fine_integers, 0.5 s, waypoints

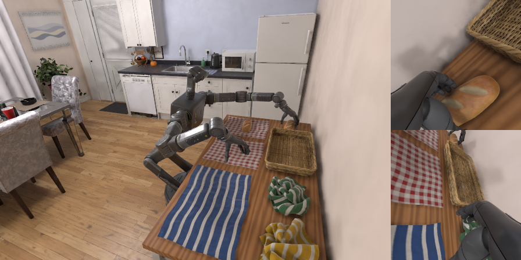R 491 -448 1023, 14 -10 -98, 58 81 0, 96, tips 15 -12 123, 21 106 124, 4 106 125, -13 107 122, -28 104 102. L 745 244 897, 0 1 -100, -98 17 0, 86, tips 15 4 125, 21 -97 125, 4 -97 126, -12 -98 122, -28 -97 106. Base. Camera 674 -1342 1674, -36 80 -48, 92 38 -6
49119,-44821,102274,9120,28312,-754,9600,1500,-1206,12306,2110,10566,12423,396,10634,12532,-1253,10671,12162,-2815,10438,10222,74530,24398,89715,-20177,24052,86,8580,1534,357,12451,2109,-9730,12538,370,-9715,12560,-1250,-9789,12193,-2785,-9730,10601,0,0,0

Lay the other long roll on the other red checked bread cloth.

49114,-44842,102270,9095,28220,-746,9600,1492,-1200,12307,2112,10562,12425,393,10631,12533,-1256,10666,12164,-2816,10434,10224,74555,24410,88402,-20299,23941,46,8185,1534,-143,12452,2109,-9254,12533,369,-9891,12550,-1250,-9389,12193,-2785,-9330,10801,-9,46,0
